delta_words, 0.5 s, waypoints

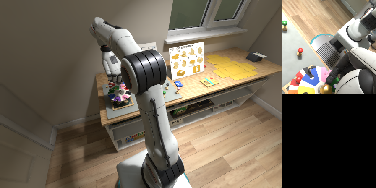R -155 451 573, -19 95 25, 57 32 -76, 22, tips 21 36 177, 22 97 178, 9 62 103, -14 57 92, -31 56 81. Camera 688, 0 72 69, 100 0 0

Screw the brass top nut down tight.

R right 1 away 3 ccw 66 close 1t500499500i500499500m500500502r500500502l501500503
